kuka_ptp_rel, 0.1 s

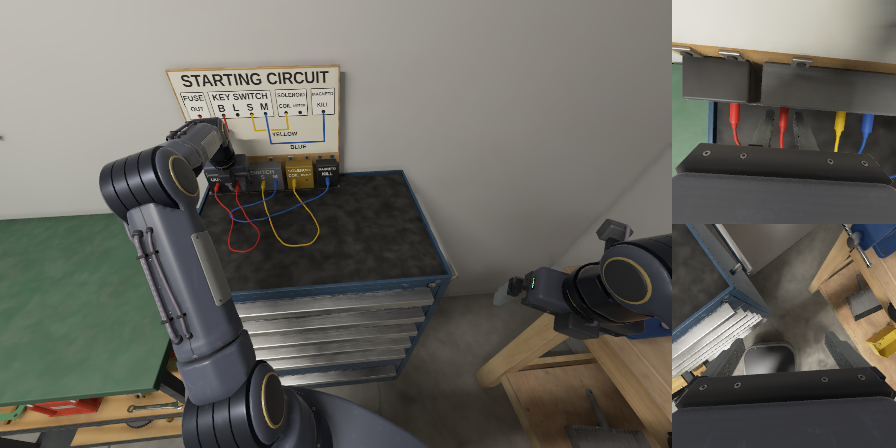R joints -7 -6 17 114 -27 63 31, 375 -175 148, 34 0 -94, 0 -100 0, 110. L joints 33 32 -3 60 -13 57 -4, 527 602 51, 30 17 -94, 51 -86 0, 26. Torso joints 504. Base. Head 25 45. Camera 46 36 560, 64 30 -71, 43 -90 0

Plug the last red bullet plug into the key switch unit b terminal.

L: GRIP(28.4)
